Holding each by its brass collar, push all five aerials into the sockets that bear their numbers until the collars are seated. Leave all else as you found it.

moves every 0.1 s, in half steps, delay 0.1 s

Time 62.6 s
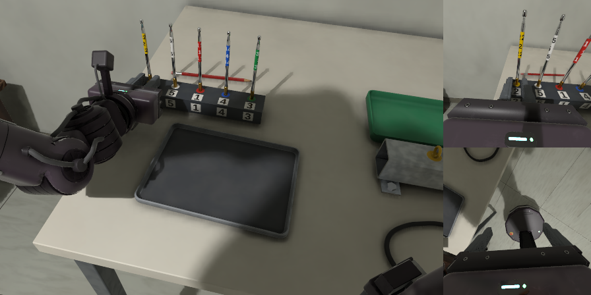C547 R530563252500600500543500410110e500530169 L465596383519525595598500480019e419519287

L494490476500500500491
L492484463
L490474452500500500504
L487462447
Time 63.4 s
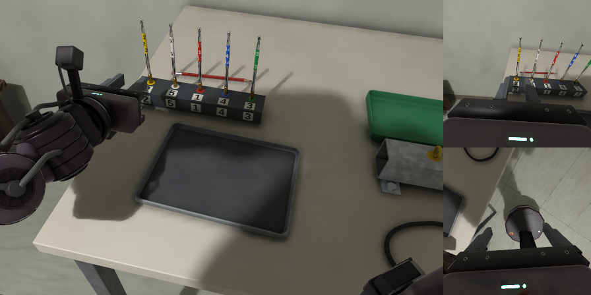C547 R530563252500600500543500410110e500530169 L461583365519526595598500480030e401509284

L496480482
hold
hold
hold
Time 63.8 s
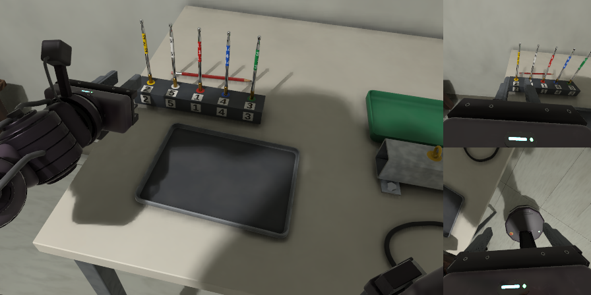C547 R530563252500600500543500410110e500530169 L461581363519526595598500480030e399508284

hold
hold
hold
hold
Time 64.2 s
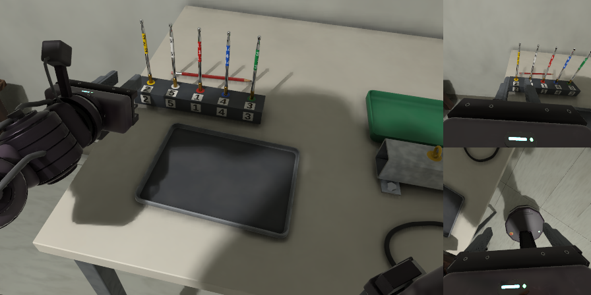C547 R530563252500600500543500410110e500530169 L461581363519526595598500480030e400508284

hold
hold
hold
hold
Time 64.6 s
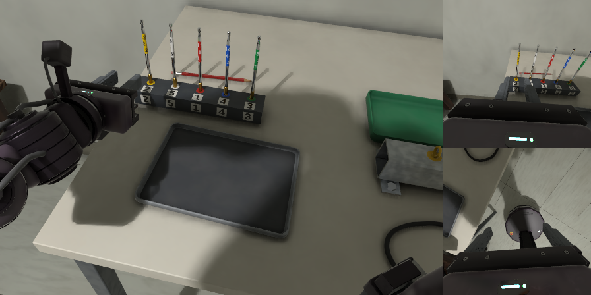C547 R530563252500600500543500410110e500530169 L461581363519526595598500480030e400508284

done
